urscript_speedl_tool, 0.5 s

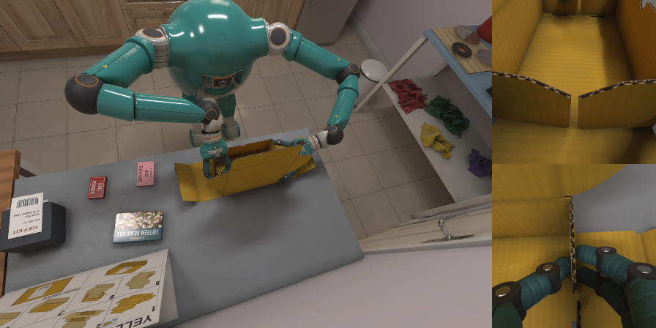R 18 756 278, 21 75 -63, -95 0 -31, 0, tips 0 -9 145, 12 9 146, -12 8 147. L 225 773 367, -83 48 -29, -32 3 95, 126, tips 0 82 140, 12 -82 140, -12 -81 142. Base. Camera 798, 14 90 41, 99 -15 0

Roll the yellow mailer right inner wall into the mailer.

speedl(in_tool([0.000, 0.000, 0.000, 0.00, 0.00, 0.00]), a=5) # right
rq_move(204) # right
set_thumb([0.000, -0.025, 0.001]) # right
set_index([0.000, 0.024, 0.000]) # right
set_middle([0.000, 0.025, 0.000]) # right
speedl(in_tool([0.000, 0.000, 0.000, 0.00, 0.00, 0.00]), a=5) # left
rq_move(0) # left
set_thumb([0.000, 0.003, -0.002]) # left
set_index([0.000, 0.000, 0.000]) # left
set_middle([0.000, 0.004, 0.001]) # left
set_base([0.000, 0.000, 0.000])
